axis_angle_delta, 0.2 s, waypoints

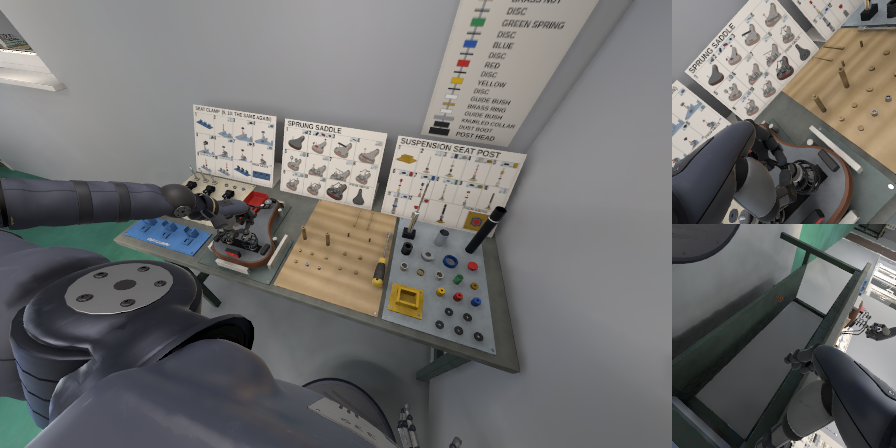R 229 -164 702, 95 -2 -30, -5 98 -22, 96, tips 15 -12 123, 21 106 124, 4 106 125, -13 107 122, -28 104 102. L 343 503 924, 0 0 -100, -100 0 0, 0, tips 17 -35 107, 19 -57 108, 6 -44 74, -10 -40 66, -21 -39 59. Head 32 49. Camera 117 40 1448, 56 35 -75, 52 -85 0

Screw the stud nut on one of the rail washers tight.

right position: 0.0 0.0 0.0; thumb: 0.0 0.0 0.0; ring: 0.0 0.0 0.0
left position: 0.0 0.1 -0.1; rotation: 0.00 0.00 1.00 10.0; gripper: 0.0; thumb: 0.0 0.0 -0.1; index: 0.0 0.2 -0.1; middle: 0.0 0.0 0.0; ring: 0.0 0.0 0.0; little: 0.0 0.0 0.0
